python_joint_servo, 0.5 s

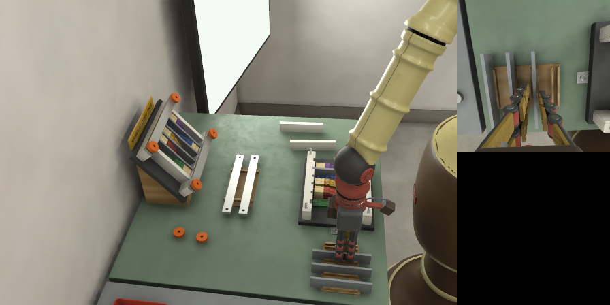R joints -40 9 39 101 0 30 40, 400 311 50, 0 0 -100, 0 -100 0, 15. Torso joints 186. Base. Camera 451 1081 1022, 20 -73 -65, -98 -19 -8
arm.servo_j([-0.698, 0.165, 0.683, 1.762, 0.000, 0.524, 0.696])
arm.gripper.move(0.015)
torso.move(0.186)
base.move(0.000, 0.000, 0.000)

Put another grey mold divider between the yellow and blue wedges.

arm.servo_j([-0.696, 0.165, 0.683, 1.762, 0.000, 0.526, 0.694])
arm.gripper.move(0.008)
